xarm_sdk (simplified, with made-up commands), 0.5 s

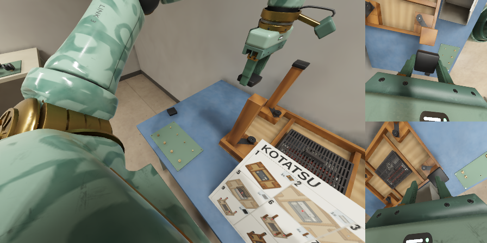R 551 -392 356, 20 -5 -98, -49 -87 -6, 45. L 547 170 352, 0 0 -100, -100 7 0, 50. Base. Head 48 50. Camera 173 57 545, 43 48 -77, 74 -67 0
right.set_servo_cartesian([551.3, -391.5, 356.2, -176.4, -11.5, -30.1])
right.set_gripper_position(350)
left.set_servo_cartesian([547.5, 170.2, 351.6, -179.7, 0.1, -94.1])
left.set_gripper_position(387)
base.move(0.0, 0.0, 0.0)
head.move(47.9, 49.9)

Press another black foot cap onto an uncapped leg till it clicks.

right.set_servo_cartesian([551.1, -391.6, 356.3, -176.3, -11.5, -30.1])
left.set_servo_cartesian([545.6, 109.1, 341.8, -179.4, -0.1, -92.1])
left.set_gripper_position(310)
base.move(0.0, -0.1, 0.0)
